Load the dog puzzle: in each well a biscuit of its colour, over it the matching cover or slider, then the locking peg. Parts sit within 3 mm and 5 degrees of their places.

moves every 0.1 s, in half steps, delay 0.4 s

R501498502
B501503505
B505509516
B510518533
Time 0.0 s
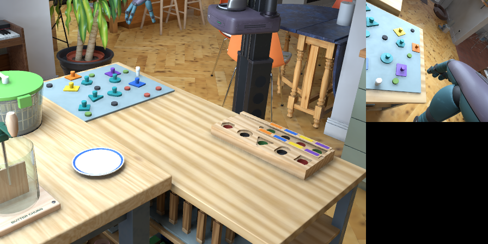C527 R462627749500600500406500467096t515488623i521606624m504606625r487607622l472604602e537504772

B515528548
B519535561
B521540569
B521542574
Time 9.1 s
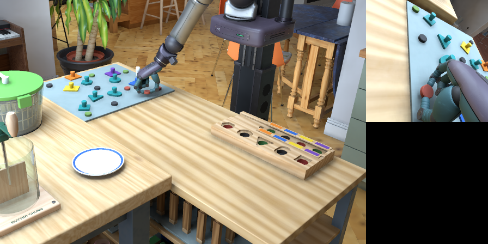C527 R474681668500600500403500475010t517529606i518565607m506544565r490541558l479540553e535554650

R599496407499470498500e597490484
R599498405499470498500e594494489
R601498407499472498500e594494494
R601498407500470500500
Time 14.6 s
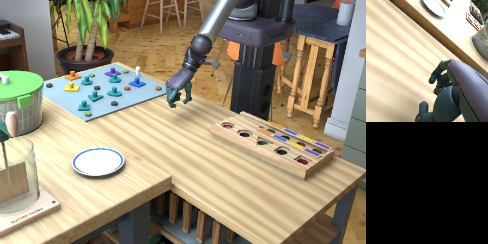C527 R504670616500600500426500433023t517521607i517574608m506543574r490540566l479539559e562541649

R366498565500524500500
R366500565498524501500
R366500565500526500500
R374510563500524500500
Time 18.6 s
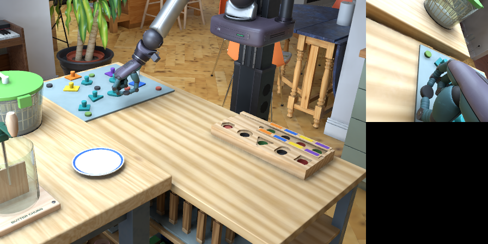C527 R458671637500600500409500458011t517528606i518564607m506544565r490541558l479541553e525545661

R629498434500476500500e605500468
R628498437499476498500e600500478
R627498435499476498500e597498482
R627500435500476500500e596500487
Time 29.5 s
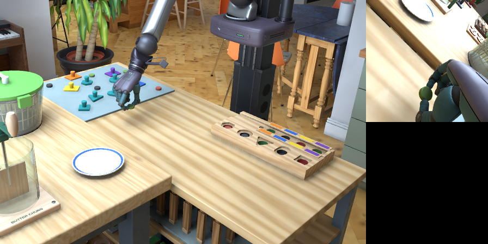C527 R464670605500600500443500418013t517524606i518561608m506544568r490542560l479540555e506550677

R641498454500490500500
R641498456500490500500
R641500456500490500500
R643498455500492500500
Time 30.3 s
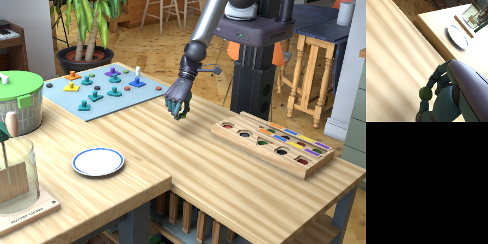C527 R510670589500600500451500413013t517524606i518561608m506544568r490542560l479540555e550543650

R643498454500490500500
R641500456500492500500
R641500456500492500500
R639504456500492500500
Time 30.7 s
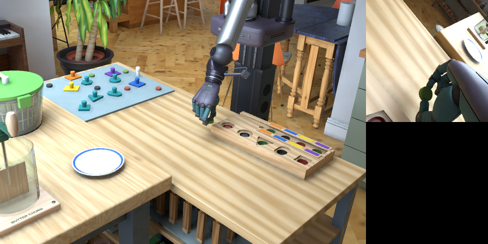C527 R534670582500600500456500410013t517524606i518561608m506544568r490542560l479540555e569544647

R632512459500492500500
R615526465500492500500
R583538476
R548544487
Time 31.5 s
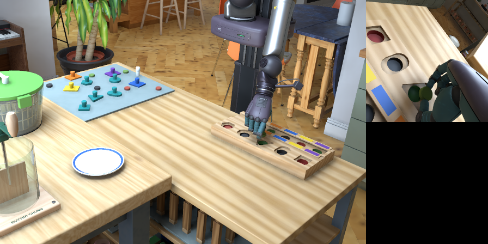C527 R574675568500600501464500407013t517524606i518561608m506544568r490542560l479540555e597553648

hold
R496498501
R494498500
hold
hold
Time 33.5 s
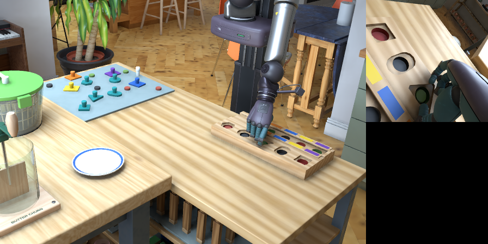C527 R575678567500600500464500407025t516518607i517574608m506543572r490540563l478540557e599557647

R420480602500530500500
R412490611500532500500l501500501
R408494614500534500500
R409496615500534500500e516492512
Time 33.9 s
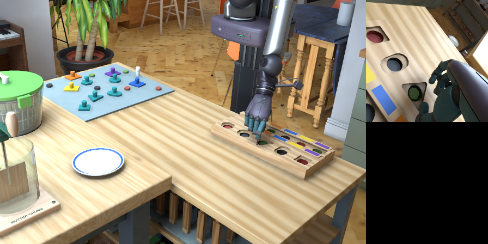C527 R573673570500600500462500408024t516520606i516574608m506543574r490540566l478540558e599552649

R409498615500534500500e513496509
R409498615500534500500e505500503
R409500615500534500500e498500499
R409498615500534500500
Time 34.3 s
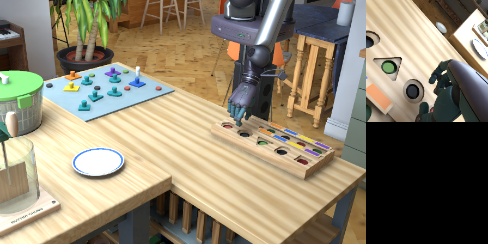C527 R559670587500600500446500416023t516520606i516574608m506543574r490540566l479539560e602547653

R407500616500532500500
R409498617500532500500
R409498615500534500500
R409498617500534500500
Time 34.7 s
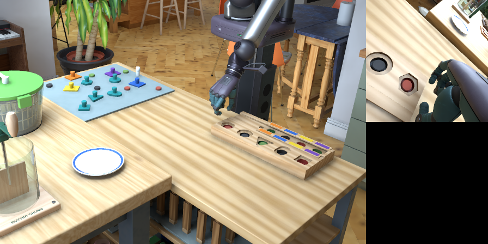C527 R544670605500600500431500428023t516520606i516574608m506543574r490540566l479539560e603546654

R411498615500534500500e451508478
R411500617501534502500e442512476
R411500617501534502500e433512474
R412500619500534500500e419512476
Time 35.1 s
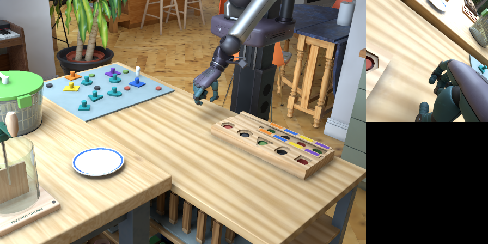C527 R529670623500600499419500441023t516520606i516574608m506543574r490540566l479539560e598546652

R412498619500534500500
R414498618500532500500
R414498618500534500500
R417498622500534500500e388512493
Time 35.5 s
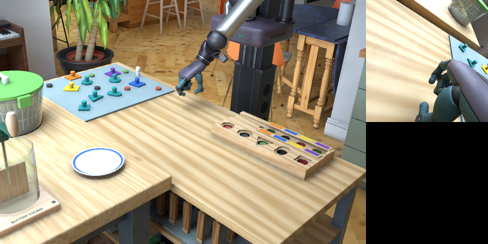C527 R515670642500600499409500458023t516520606i516574608m506543574r490540566l479539560e588547648

R420500625500534500500e389516496
R429508621500532500500
R439524612500528500500
R455540589500522500500
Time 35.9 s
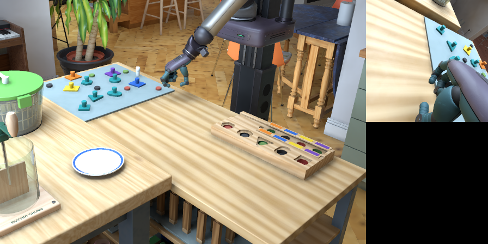C527 R500670661500600499403500476023t516520606i516574608m506543574r490540566l479539560e572549645

R472552559500514500500
R487546530
R497530513
hold
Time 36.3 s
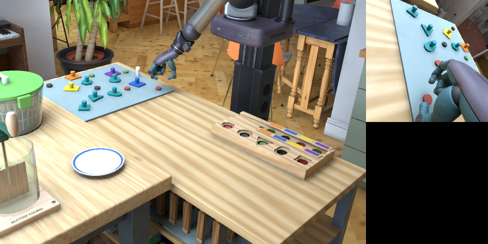C527 R488671680500600499400500494023t516520606i516574608m506543574r490540566l479539560e554552645

hold
hold
hold
R500516500502502499500t501504500i501495500
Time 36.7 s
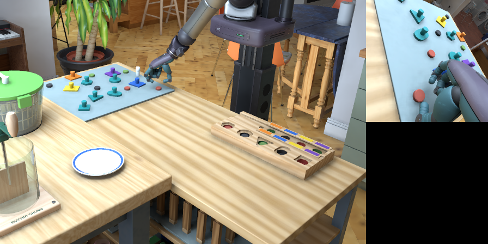C527 R484679687500600499400500500023t516520606i516574608m506543574r490540566l479539560e545561643

R502534499
R502542499i501495500
R501538502t500503500i500495500e507550486
R501524504i500495500e506534490
Rt500502500i500495500e508520492
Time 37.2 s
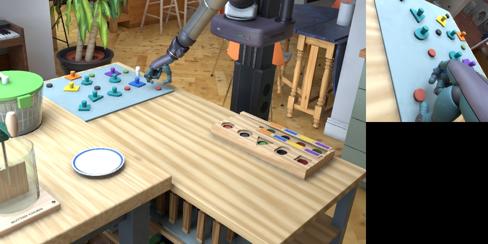C527 R484680687500600500400500500023t516520606i517573608m506543574r490540566l479539560e545562643

Rt501503500i501495500
R501502502t500504500i500498500
R501502502500500500500t500501500l500500499
Rt500502499i501497499m500500497r500500497l500500497
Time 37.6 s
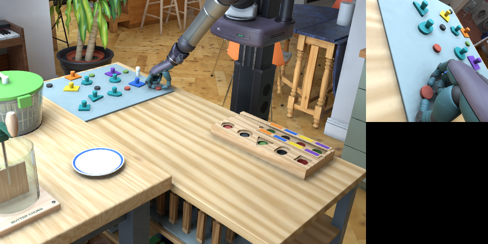C527 R485686687500600500400500501014t517525606i517566608m506543574r490540566l479539560e546570641

hold
Rt500503499i500496499m500500497r500500497
Rt500503499i500496499m500500497r500500497l501500498
hold
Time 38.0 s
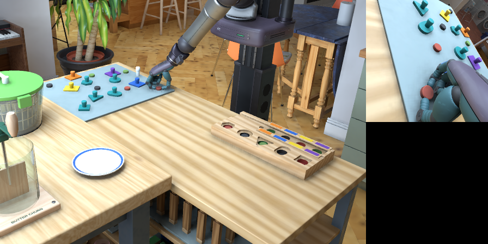C527 R485686687500600500400500501012t517527606i518564607m506543574r490540566l479539559e546571641

R501488502m500500497r500500497l501501498
R502468499m500500497r500500497l500500498
R507440488500494500500
R518418468500486500500m500500497r500501498l500501498
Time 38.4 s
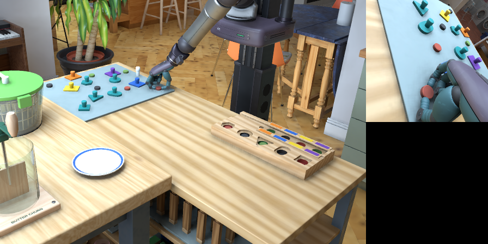C527 R485686687500600500400500501010t518528606i518564607m506544570r490540562l479539556e546571641

R534418441500474500500
R550436414500464500500
R561460395500456500500m500501499r499501499e595448508
R570482388500452500500e600472502
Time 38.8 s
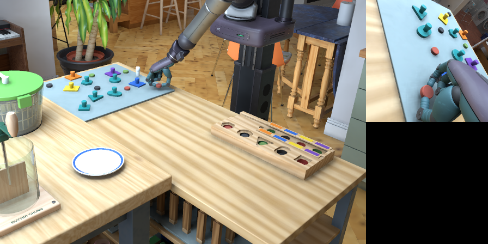C527 R485681686500600500400500500010t518529606i518564608m507544567r490540559l479540554e547566642

R578492388500450500500e598486503
R585498392498450501500e595490506
R591498397498450499500e591490509
R594500402498450499500
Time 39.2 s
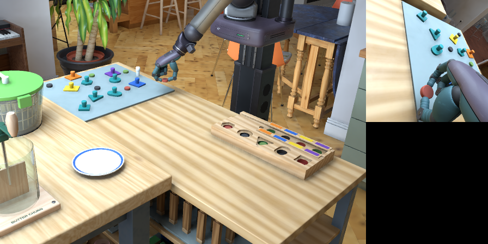C527 R493671672500600501402500480010t518529606i518564608m507544564r490541558l479541553e559552644

R596500404499450498500
R599500405500448500500
R601500407500448500500e572488522
R602498411500450500500e571490525
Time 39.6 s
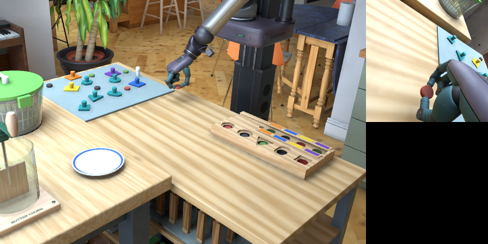C527 R507670654499600500411500454011t518529606i518564608m507544564r490541558l479541553e575549645

R602498411498450501500
R603498412498450499500
R605498412498450499500
R605498412499450498500e535488522
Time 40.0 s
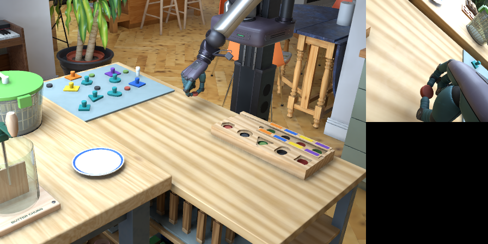C527 R523670638499600501428500430011t518529606i518564608m507544564r490541558l479541553e588547648

R605498412500450500500
R605498414500450500500
R607498413500450500500
R608498415500450500500t499501499i501495498r500501499e506492507
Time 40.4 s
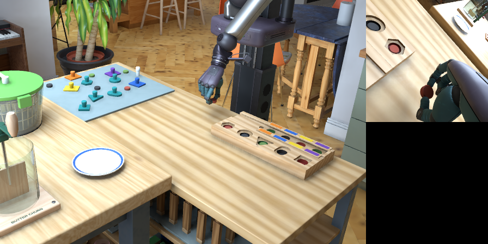C527 R540670623500600500451500413011t518529606i518564608m507544564r490541558l479541553e597545652

R606498416500450500500e501496502
R606498416498450499500e495500497
R605498414498450499500e483502492
R605498414498450499500e474504488
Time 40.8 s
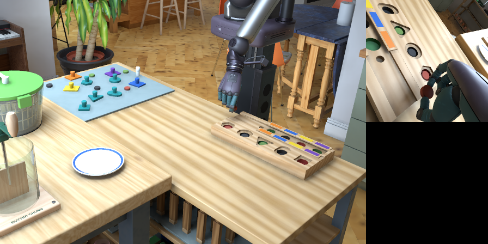C527 R557670609499600500477500403011t518529606i518564608m507544564r490541558l479541553e601543654

R605498414500450500500e466506482
R605498414500450500500e461512477
R605498414500450500500e457520472
R605500414499450498500e463534469
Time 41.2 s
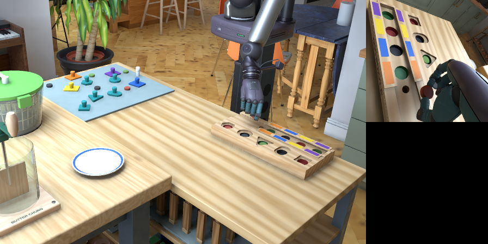C527 R574670594500600500505500400011t517528606i518564608m507544564r490542557l479541553e600543654

R601510419498452499500
R592528426498456499500
R572544445498466501500
R545552467500478500500
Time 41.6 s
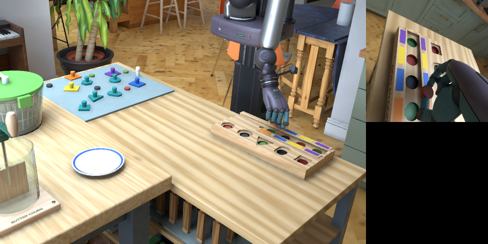C527 R592671580499600500533501406011t517528606i518564608m507544564r490542557l479541553e595544651

R521544486
hold
hold
hold
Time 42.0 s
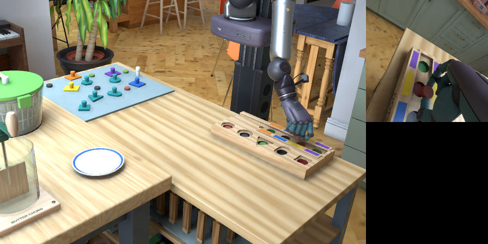C527 R606675568500600500554500416011t517528606i518564608m507544564r490542557l479541553e593554646

hold
Rt499501500i500497499
Rt499500500i500499500
Rt500498500i500502500
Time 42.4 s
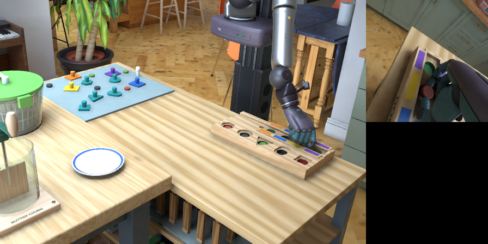C527 R607680567500600500557500418011t517528606i518564608m507544564r490542557l479541553e593560644

Rt500495500i500504499
Rt499491499i499509499m500499502r500500502l500500502
Rt499492500i499509500m500499506l500500503
Rt500497500i499505500m500500506r500499506l500499503
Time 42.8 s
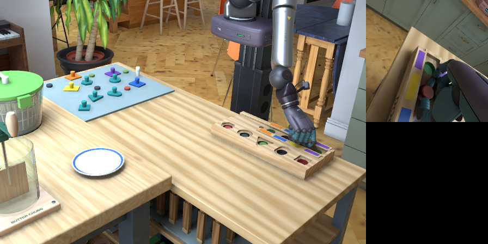C527 R607680567500600500556500417011t517528607i517565608m507544564r490542557l479541553e593560644

Rm500500506l500500503
R501486504m500500505r500499505l500500502
R499464504r500499503l500500502
R482446517500506500500r500500502
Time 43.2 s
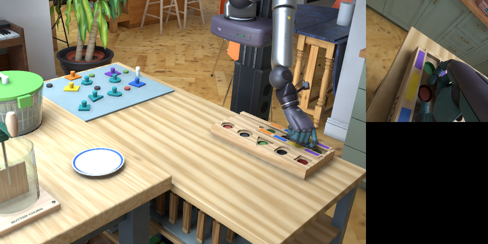C527 R607680567500600500556500417024t516519606i517573608m507543568r490542559l478541555e593560644

R453442540500516500500
R421454562500528500500r500500501l500499501
R397472581500536500500
R387488588500540500500e484446525
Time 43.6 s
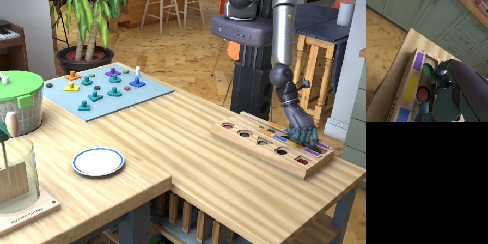C527 R607677567500600500556500417023t517520606i516574607m506543574r490540565l478541557e594559644

R384496593500540500500l501500501e504462522
R382498594501542502500l501500501e515474519
R382498594501542502500e514482515
R382498592500542500500e509488510
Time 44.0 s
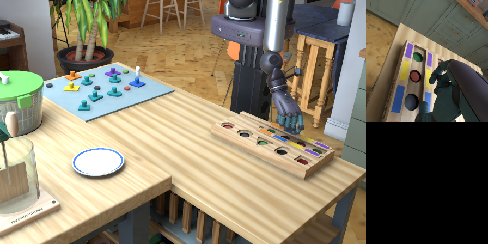C527 R595670576500600500543499410023t517521606i516574607m506543574r490540566l478540559e589547648

R382498592500542500500e502494506
R382498592500542500500e494496502
R382500592501542502500e487500497
R382500592501542502500e480502493
